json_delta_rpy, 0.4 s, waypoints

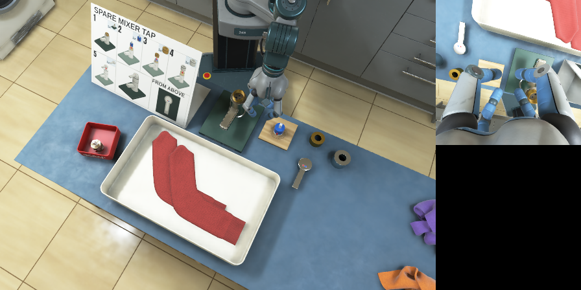R 563 11 186, 17 -7 -98, -86 -50 -11, 44, tips 0 -31 158, 32 0 157, 0 31 157, -31 0 158. Base. Camera 1047 -143 1057, -39 1 -92, 4 100 0

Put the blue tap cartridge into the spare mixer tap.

{"arm": {"position": {"x": -3.8, "y": 73.3, "z": -41.0}, "rotation": {"roll": 3.8, "pitch": 9.2, "yaw": -0.3}, "index": {"index_x": 0.1, "index_y": 0.0, "index_z": -0.1}, "middle": {"middle_x": 0.0, "middle_y": 0.3, "middle_z": 0.0}, "ring": {"ring_x": 0.1, "ring_y": 0.0, "ring_z": 0.0}}, "base": {"forward": 0.1, "left": 0.0, "turn_left": 0.0}}
